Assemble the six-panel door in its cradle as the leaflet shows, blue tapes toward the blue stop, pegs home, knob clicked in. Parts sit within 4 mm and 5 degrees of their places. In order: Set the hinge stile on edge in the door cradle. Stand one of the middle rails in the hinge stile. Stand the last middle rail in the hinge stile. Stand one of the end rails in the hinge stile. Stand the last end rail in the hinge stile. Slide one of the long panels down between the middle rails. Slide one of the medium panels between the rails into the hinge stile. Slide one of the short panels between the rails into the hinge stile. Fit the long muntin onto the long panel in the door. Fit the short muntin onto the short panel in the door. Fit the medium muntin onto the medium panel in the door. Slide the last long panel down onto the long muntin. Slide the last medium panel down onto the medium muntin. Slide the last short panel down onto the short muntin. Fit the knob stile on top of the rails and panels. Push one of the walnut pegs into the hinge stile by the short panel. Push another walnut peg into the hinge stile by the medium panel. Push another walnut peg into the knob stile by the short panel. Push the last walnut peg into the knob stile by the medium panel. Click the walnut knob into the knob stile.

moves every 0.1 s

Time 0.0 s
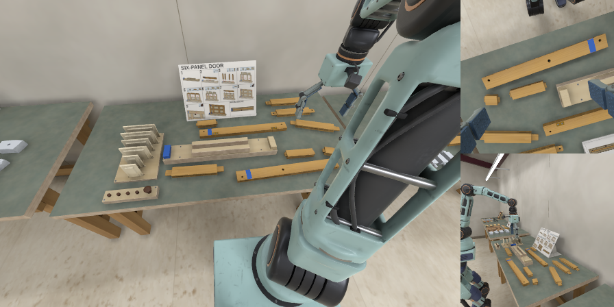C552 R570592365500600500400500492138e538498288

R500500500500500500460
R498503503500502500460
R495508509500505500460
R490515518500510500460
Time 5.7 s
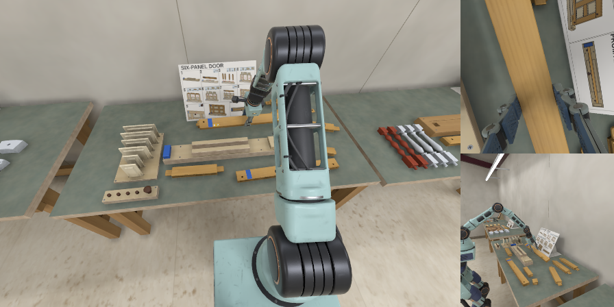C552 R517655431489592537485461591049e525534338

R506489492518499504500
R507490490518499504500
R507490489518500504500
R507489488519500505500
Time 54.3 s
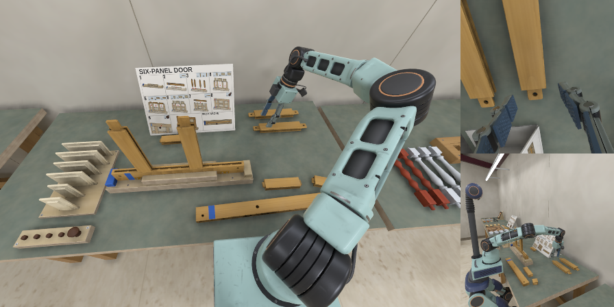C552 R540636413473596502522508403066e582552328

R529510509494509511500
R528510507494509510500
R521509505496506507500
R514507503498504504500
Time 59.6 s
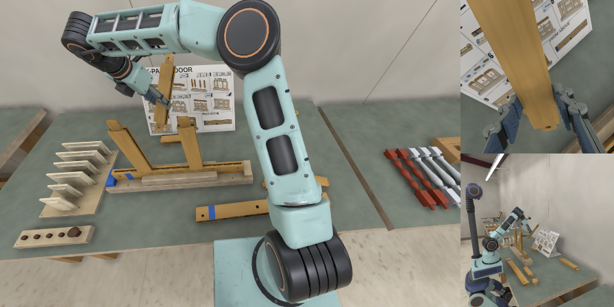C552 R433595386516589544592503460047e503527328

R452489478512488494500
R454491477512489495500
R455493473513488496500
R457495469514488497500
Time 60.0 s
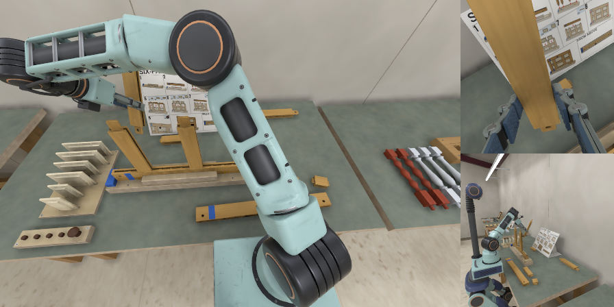C552 R412591376515578561597500477047e487528320

R461498465514488497500e474503483
R465502462514489498500
R472508457515489499500
R480511453514490500500
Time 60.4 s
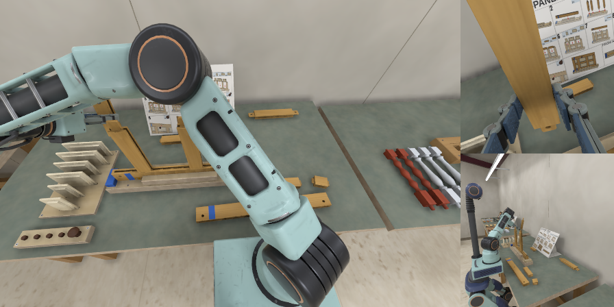C552 R396591360505562578600499494047e477529311

R490515452512492501500
R498519454510493501500
R503521462508495501500
R505521471506497501500
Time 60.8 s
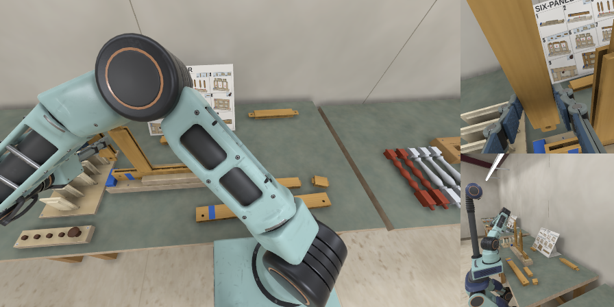C552 R393599338493545589600501507047e470529304

R504520483
R502516494e493509502
R501509499e497507504
R500503500500499500500
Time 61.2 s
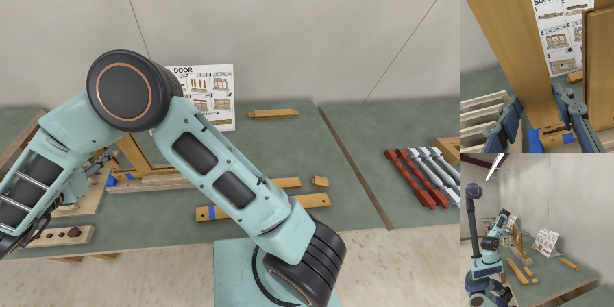C552 R394606334493543590600501508047e467532304

hold
R500499500
hold
hold
R500500500
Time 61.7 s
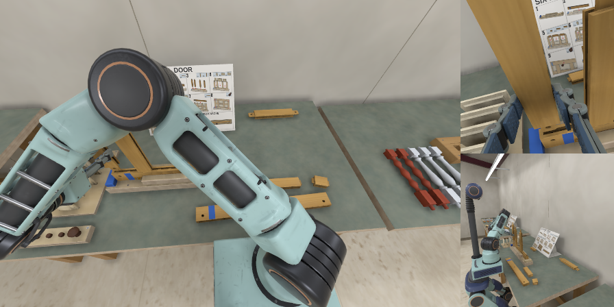C552 R394606334492543590600501509047e467532304

R500502501
R500504501
R500505501
R500505500
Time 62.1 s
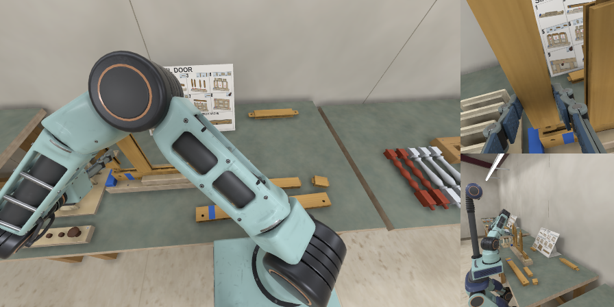C552 R394608335492543590600501509047e467533304

R501506499
R501506499
R500506500
R500505500
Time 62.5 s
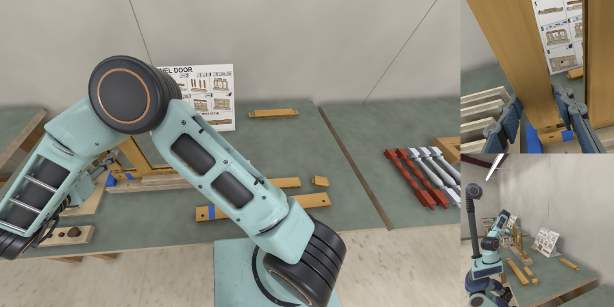C552 R394611334492543590600501509047e466534304

R500505500
R500505500
R500506500
R500506500
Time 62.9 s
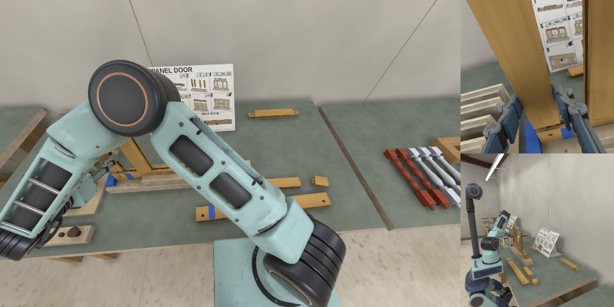C552 R394613334492543590600501509047e465535305

R500505500
R500505500
R500505500
R500506500
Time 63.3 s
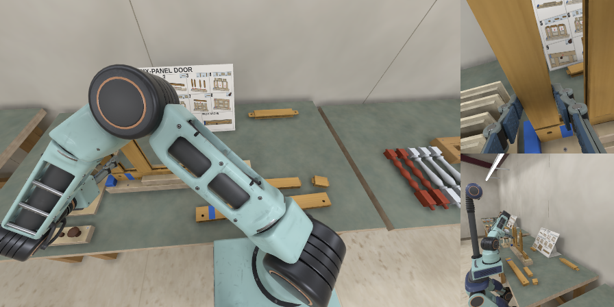C552 R394616334492543590600501509047e464537305

R500505500
R500504500
hold
hold
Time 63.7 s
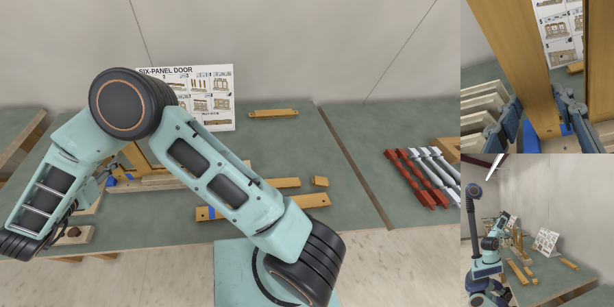C552 R394617334492543590600501509047e463538305

R500501500500500500515
hold
hold
hold
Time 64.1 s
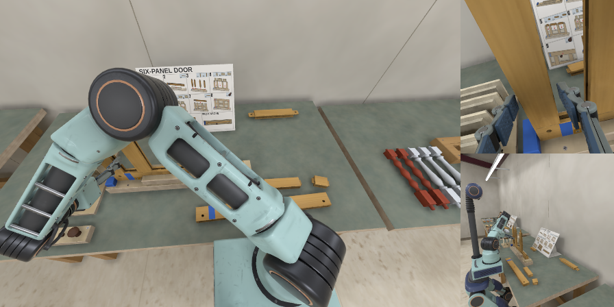C552 R394617334492543590600501509062e463538305

R500499499
R501496492
R502492483
R503485476
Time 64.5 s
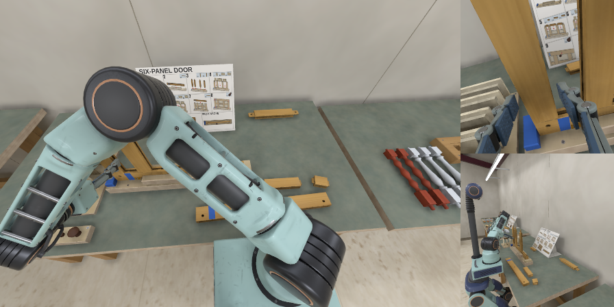C552 R394615331492543590600501509062e463537303

R504477475500500500503
R508466481
R511456489499501499500
R515449495496501499500e529469498
